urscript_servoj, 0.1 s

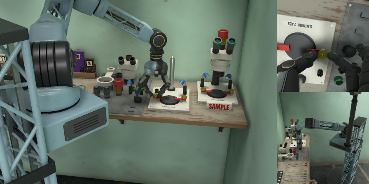R joints -57 72 -60 98 -106 -59 16, 717 208 54, 0 0 -100, -67 74 0, 23, tips 0 -25 176, 30 95 176, 0 22 178, -30 95 176. Torso joints 604. Base. Camera -305 -753 717, 62 66 -43, 73 -69 -1
servoj([-0.9933, 1.2509, -1.0475, 1.7113, -1.8583, -1.0342, 0.2817])
rq_move(216)
set_thumb([0.000, -0.025, 0.176])
set_index([0.030, 0.095, 0.176])
set_middle([0.000, 0.022, 0.178])
set_ring([-0.030, 0.095, 0.176])
set_torso([0.604])
set_base([0.000, 0.000, 0.0000])

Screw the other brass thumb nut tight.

servoj([-0.9823, 1.2319, -1.0247, 1.7107, -1.8829, -1.0139, 0.0559])
rq_move(214)
set_thumb([0.000, -0.026, 0.176])
set_middle([0.000, 0.023, 0.178])
set_ring([-0.030, 0.093, 0.176])
set_base([0.000, 0.000, 0.0003])
